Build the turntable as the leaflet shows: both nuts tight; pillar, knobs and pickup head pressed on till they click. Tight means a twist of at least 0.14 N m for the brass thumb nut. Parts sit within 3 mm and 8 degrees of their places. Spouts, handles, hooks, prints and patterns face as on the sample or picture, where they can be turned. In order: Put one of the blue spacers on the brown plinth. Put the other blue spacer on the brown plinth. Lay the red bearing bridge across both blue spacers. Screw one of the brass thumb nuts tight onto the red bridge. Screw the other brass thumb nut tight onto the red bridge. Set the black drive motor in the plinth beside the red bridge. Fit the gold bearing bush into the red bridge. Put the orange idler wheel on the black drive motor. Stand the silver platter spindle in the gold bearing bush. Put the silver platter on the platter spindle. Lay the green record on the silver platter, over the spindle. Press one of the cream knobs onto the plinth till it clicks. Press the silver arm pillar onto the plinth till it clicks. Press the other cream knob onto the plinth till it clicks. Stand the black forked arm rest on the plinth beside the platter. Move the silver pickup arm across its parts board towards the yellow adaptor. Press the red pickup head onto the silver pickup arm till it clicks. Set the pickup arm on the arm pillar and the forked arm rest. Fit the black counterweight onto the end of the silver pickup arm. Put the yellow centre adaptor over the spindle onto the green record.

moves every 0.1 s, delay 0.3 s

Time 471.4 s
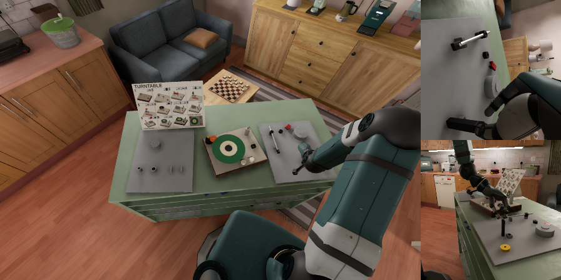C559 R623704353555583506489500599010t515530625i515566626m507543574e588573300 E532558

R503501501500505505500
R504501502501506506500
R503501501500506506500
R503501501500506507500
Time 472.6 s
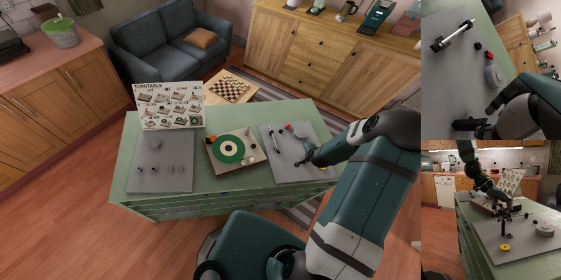C559 R626707354535593496512500599011t515529625i515567626m507543574e591574300 E532558

hold
hold
R499500499t500507500i501495500
hold
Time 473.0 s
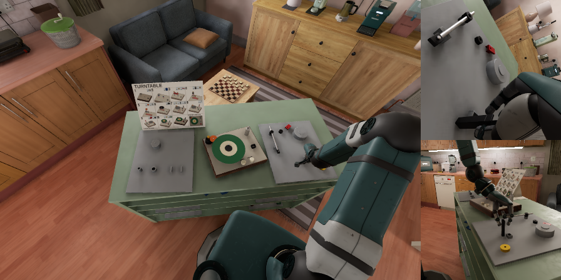C559 R628710354534594495514500599011t515529625i515567626m507543574e592577300 E532558

R500500500t500507500i501495500
Rt500506500i500495500
Rt500505500i500495500
Rt500501499i500499499
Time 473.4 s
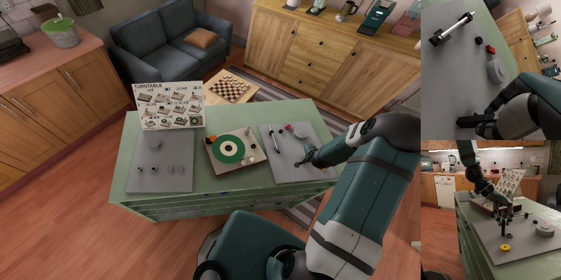C559 R628710353534594495514500599003t515535625i516562626m507543574e592577301 E532558

Rt501505498i501495498m500500499
Rt501507497i501493497m500500497
hold
R500501500t500506498i501493498m500500497
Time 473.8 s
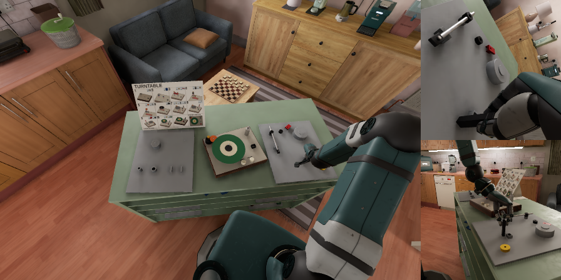C559 R628710353534594495514500599000t515537625i516561626m507543574e592577301 E532558

R500501500500501500500m500500497
R500501500501504503500i501493498m500500497
R501500500501508506500
R502500500501510508500m500500497
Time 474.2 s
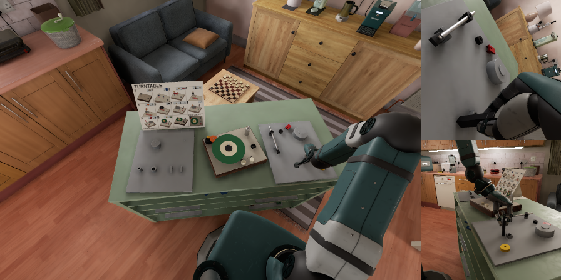C559 R628710353534594495514500599000t515537624i516560625m507544571e593577301 E532558

R502500500502511508500
R502500500502511508500
R502501500503511508500m500500497
R502501500503512508500
